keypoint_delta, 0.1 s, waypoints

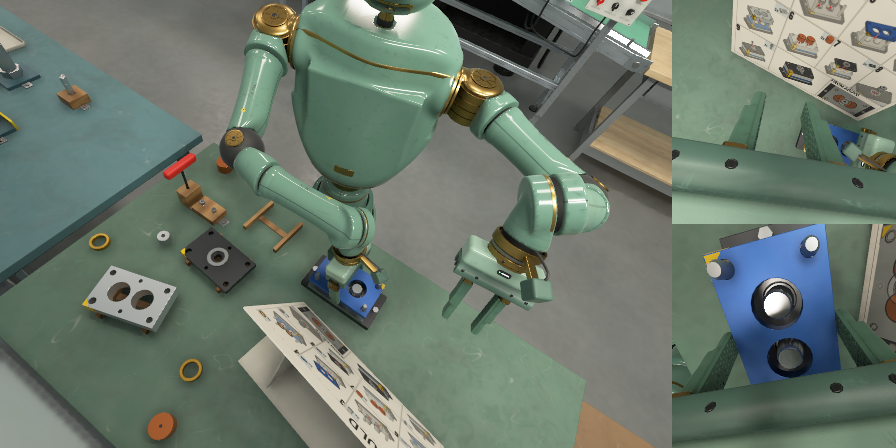R 133 731 322, 14 99 -8, -55 1 -83, 96. L 269 487 167, -21 89 -41, -88 0 47, 37. Base. Camera 798, 12 83 55, 99 -14 0

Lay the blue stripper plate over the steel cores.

R500502501494502490507499507 L500500500 B500500501
